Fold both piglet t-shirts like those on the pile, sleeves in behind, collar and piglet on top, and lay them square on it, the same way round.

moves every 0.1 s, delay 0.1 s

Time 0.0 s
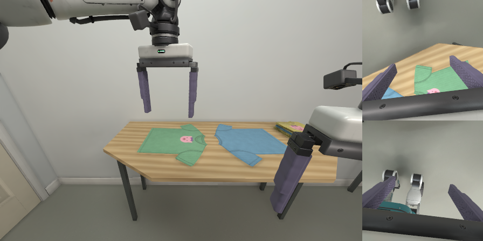C524 R555555277500600500596500471128e611499228 L487531334500600500404500530128e433484287 E517523

hold
E490502
E465508
E433515
E409521
E404522
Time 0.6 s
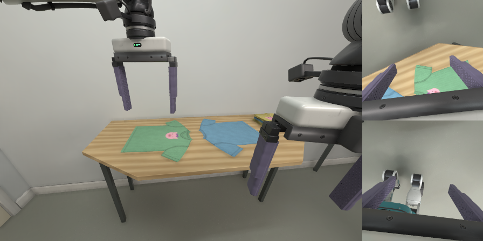C526 R545554287500600500599500488128e608498248 L468530331500600500401500512128e423483275 E507526

E421519
E452511
hold
hold
hold
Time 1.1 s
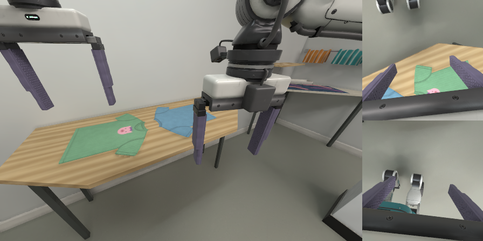C530 R523552299500600500598500520128e595496284 L436528317500600500402500480128e411481249 E488530

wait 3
R500499500 L500499500
R500495500e500495500 L500495500e500495500
R500487500e500487500 L500487500e500487500
R500480500e500481500 L500480500e500481500
R500475500e499478500 L500475500e502479501
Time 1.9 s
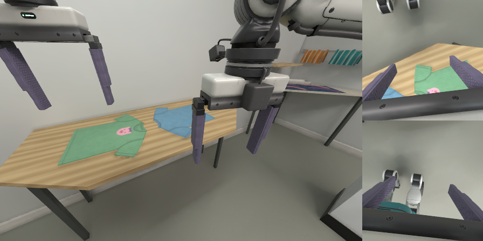C530 R522551299500600500598500521128e595495284 L435528316500600500402500479128e411480248 E488530

R500476500e499478500 L500476500e502479501
R500478500e500479500 L500478500e501479500
R500480500e500480500 L500480500e500480500
R500481500e500480500 L500481500e500480500
R500481500e500480500 L500481500e500480500
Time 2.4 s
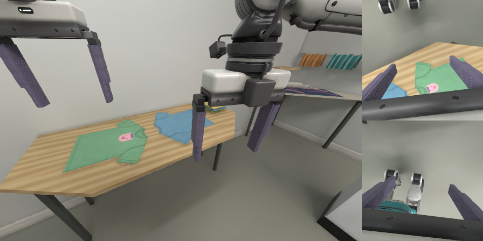C530 R522550299500600500598500521128e595496284 L435526316500600500402500479128e412481248 E488530

R500481500e500480500 L500481500e499480500
R500483500e501481501 L500483500e498480500
R500489500e501485501 L500489500e497483499
hold
hold
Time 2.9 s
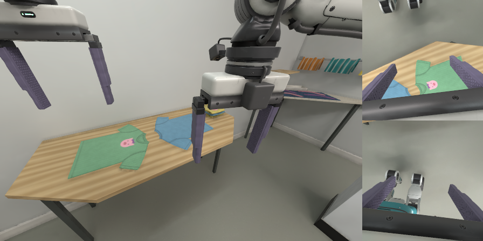C530 R522552299500600500598500521128e595496284 L435528316500600500402500479128e411481248 E488530

hold
hold
hold
B500500499
B500500492
R500500500 B500500482
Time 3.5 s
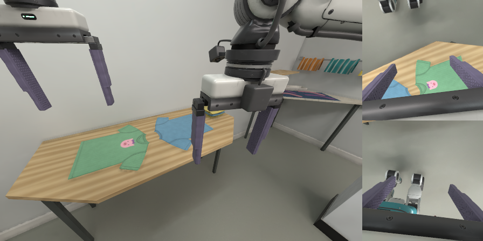C530 R522552299500600500598500521128e595496284 L435528316500600500402500479128e411481248 E488530

B500500472
R501500500 L501500501 B500500463
L501500501 B500500454
B500500445
R501500500 B500500438
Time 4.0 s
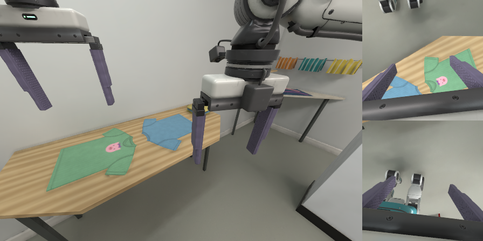C530 R522552299500600500598500521128e597496282 L436528317500600500402500479128e412481250 E488530

L501500500 B500500432
L501500500 B500500428
B500500424
B500500422
B500500421
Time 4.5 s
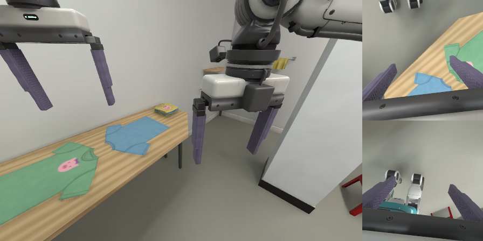C530 R522552299500600500598500521128e595497284 L436528317500600500402500479128e411481249 E488530

B500500422
B500500424
B500500428
B500500432
B500500438
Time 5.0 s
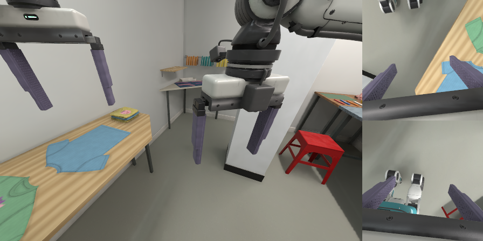C530 R522552299500600500598500521128e597497281 L436528317500600500402500479128e412481251 E488530

B500500445
B500500453
B500500462
B500500472
R499500500 L499500499 B500500482
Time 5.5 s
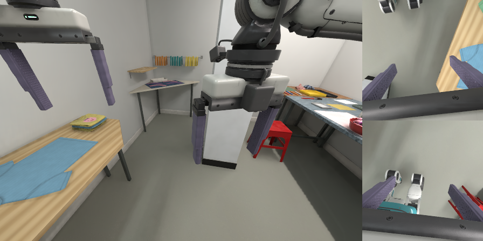C530 R522552299500600500598500521128e596497283 L436528317500600500402500479128e412481250 E488530

B500500492
L498500500 B504500498
L499500500 B511500500
B521500500
B531500500
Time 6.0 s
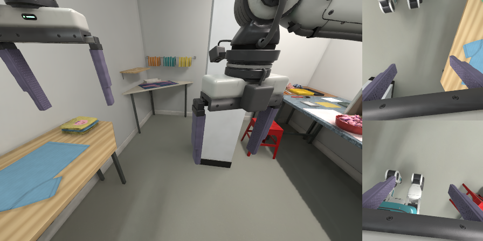C530 R522552300500600500598500521128e595497285 L435528317500600500402500479128e411481250 E488530

B540500500
B547500500
B553500500
B558500501
B562500501
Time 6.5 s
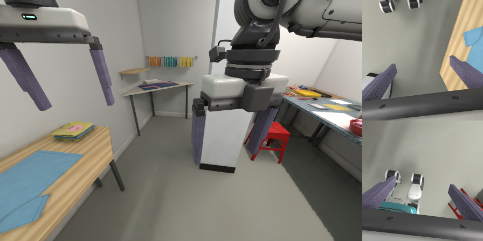C530 R522552299500600500598500521128e594497287 L436528316500600500402500479128e410481251 E488530

B566500500
B568500500
B567500500
B566500500
B564500500
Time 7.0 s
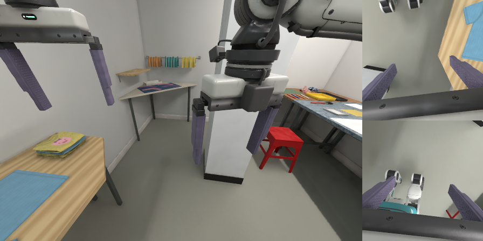C530 R522552299500600500598500521128e595496284 L436528316500600500402500479128e411481248 E488530

B560500500
B554500500
B548500501
B541500501
B533500500
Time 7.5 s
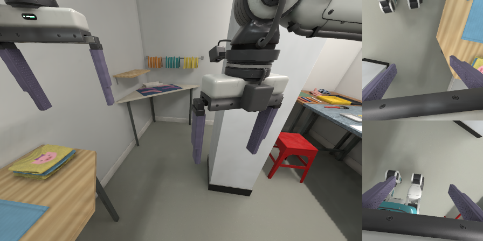C530 R522552299500600500598500521128e595496284 L436528316500600500402500479128e411481248 E488530

B524500500
B515500500
hold
hold
hold
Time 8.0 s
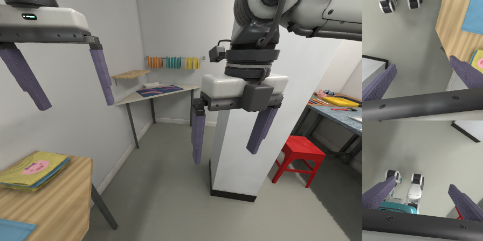C530 R522552299500600500598500521128e595496284 L436528316500600500402500479128e411481248 E488530

hold
hold
hold
hold
E501501
E516503
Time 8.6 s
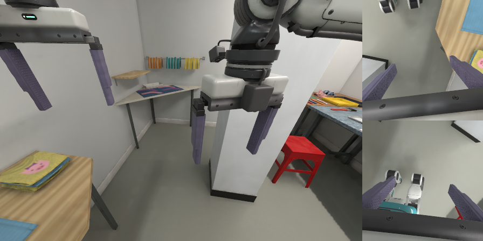C530 R522552299500600500598500521128e595497284 L436528316500600500402500479128e411481248 E488530

E544508
E579514
E610519
E630523
E637524
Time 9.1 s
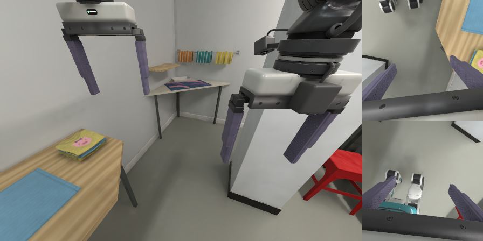C533 R542551290500600500600500493128e607495255 L463527330500600500400500507128e421480272 E504533

E629523
E608519
E576513
hold
hold
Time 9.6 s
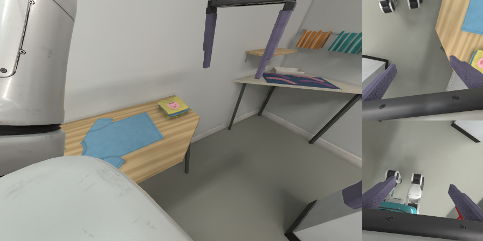C539 R570548254500600500577500437128e604493187 L529524332500600500423500563128e460477308 E539539

hold
hold
hold
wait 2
E493502
E472509
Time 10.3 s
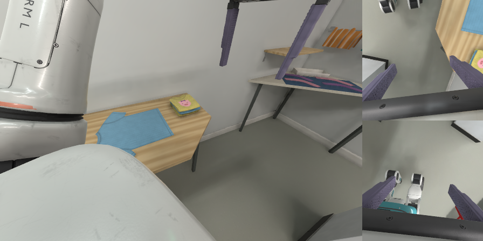C540 R572548246500600500571500429128e599492177 L539524328500600500429500571128e469477312 E545540

E439519
E406530
E384536
E377538
E388535
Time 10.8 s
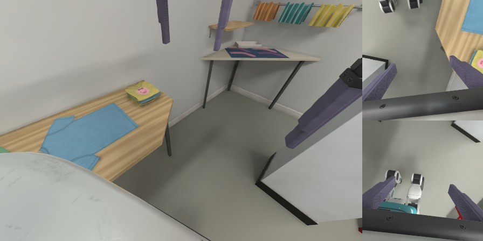C548 R558545277500600500593500464128e611490224 L495521338500600500407500536128e437474295 E521547

E415527
E450516
hold
hold
hold
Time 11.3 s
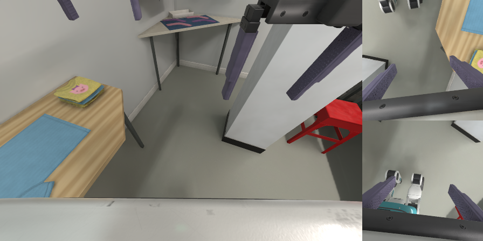C554 R537543297500600500600500500128e605487267 L456519332500600500400500500128e418472271 E500554

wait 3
B500500501
B501500505
B503500513
B505500522
B507500531
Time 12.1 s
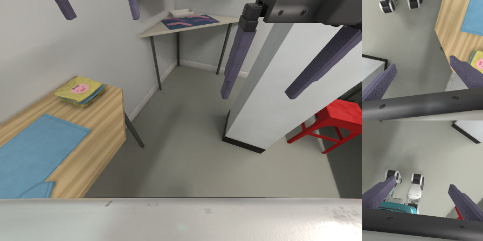C554 R537543298500600500600500500128e604487269 L455519332500600500400500500128e417472270 E500554

L499500500 B509500538
R499500500 B510501545
L499500500 B512501552
B513501559
R499500501 B514501564
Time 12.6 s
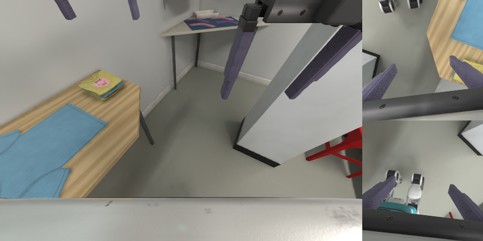C554 R537543298500600500600500500128e605487268 L455519332500600500400500500128e417472270 E500554

B516501569
L499500500 B517501573
B517501576
B518501578
B518501580
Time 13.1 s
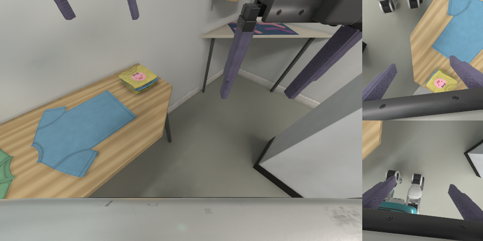C554 R536543298500600500600500500128e604487268 L455519332500600500400500500128e417472270 E500554

B518501581
B518502581
B518502580
B518501578
B517501575
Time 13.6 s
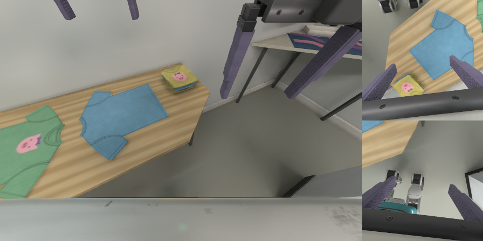C554 R536543298500600500600500500128e604487268 L455519332500600500400500500128e417472270 E500554

B516501571
B515501566
B514501561
B513501556
B511500549
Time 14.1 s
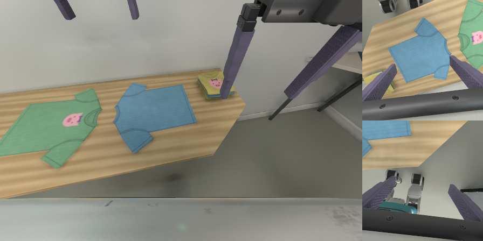C554 R536543298500600500600500500128e603487271 L455519332500600500400500500128e416472269 E500554

B509500542
R501500499 L501500499 B508500534
B506500527
R501500500 L501500500 B504500519
B502500510
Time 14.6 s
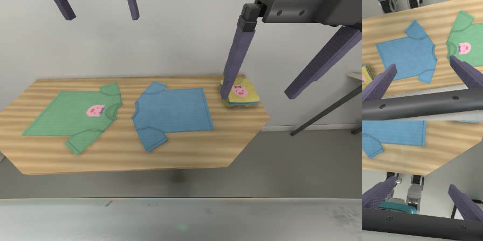C554 R537543298500600500600500500128e604487269 L455519332500600500400500500128e417472270 E500554

L501500500 B505500503
B515500500
B530500499
B542500500
B544500500
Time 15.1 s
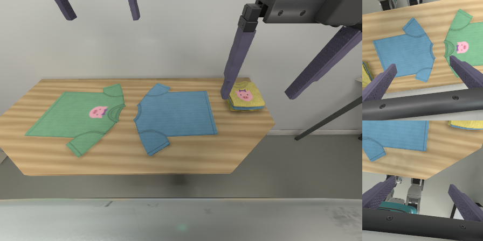C554 R537542298500600500600500500128e605487269 L455519332500600501400500500128e417472271 E500554

B535500500
B519500500
hold
hold
hold
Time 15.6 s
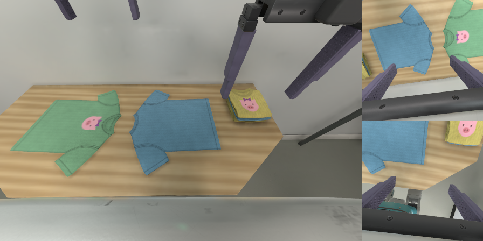C554 R537543298500600500600500500128e605487268 L455519332500600500400500500128e417472270 E500554

hold
hold
hold
R500502500500500500492 L500503498500500500492
R500513500 L502519489e482505498
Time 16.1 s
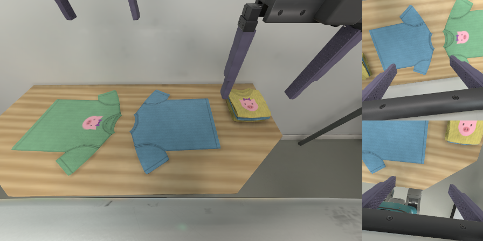C554 R537543298500600500600500500128e605487268 L455519332500600500400500500128e417472270 E500554

R499524500500499500484 L503536479500499500484
R498528501 L503542475
R499528501500500500492 L504541474500500500492e473511496
R499527500 L505541475
R499526501500499500492 L504540476500499499492
